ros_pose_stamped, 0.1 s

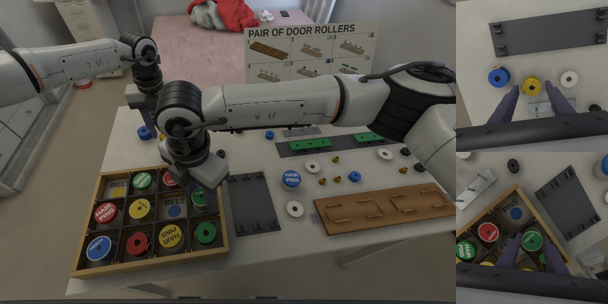R 356 62 65, 0 -1 -100, -59 -81 1, 47. L 590 196 37, -1 1 -100, 17 -98 -1, 62. Base. Head 0 52. Camera 145 0 503, 62 0 -79, 0 -100 0
right_pose: {position: {x: 0.3559, y: 0.0619, z: 0.0649}, orientation: {x: 0.950, y: -0.311, z: -0.001, w: 0.004}}
right_gripper: {position: 0.0469}
left_pose: {position: {x: 0.5900, y: 0.1962, z: 0.0369}, orientation: {x: -0.996, y: -0.087, z: 0.003, w: 0.003}}
left_gripper: {position: 0.0618}
base: {forward: 0.0000, left: 0.0000, turn_left: 0.000}
head: {pan: 0.001, tilt: 0.907}

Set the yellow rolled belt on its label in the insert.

right_pose: {position: {x: 0.3559, y: 0.0619, z: 0.0519}, orientation: {x: 0.950, y: -0.311, z: -0.001, w: 0.003}}
right_gripper: {position: 0.0409}
left_pose: {position: {x: 0.5899, y: 0.1972, z: 0.0268}, orientation: {x: -0.996, y: -0.087, z: 0.001, w: 0.003}}
